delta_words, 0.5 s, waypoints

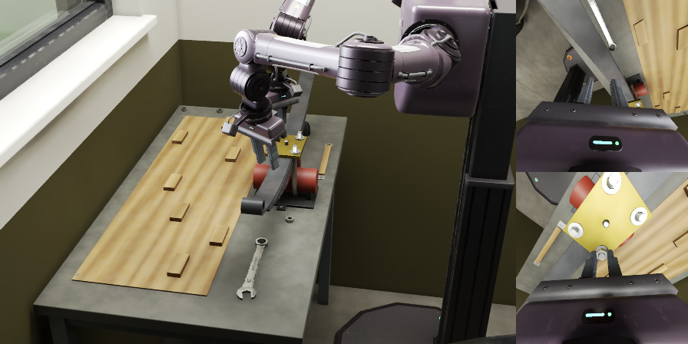R 46 814 1736, 0 100 0, -80 0 -60, 18. L 16 734 1404, 17 97 17, -70 0 71, 32. Base. Camera 988, 0 48 88, 100 1 0

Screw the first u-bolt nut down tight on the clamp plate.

R near 1 tipnear 1 cw 67 close 6 L near 1 B500500500
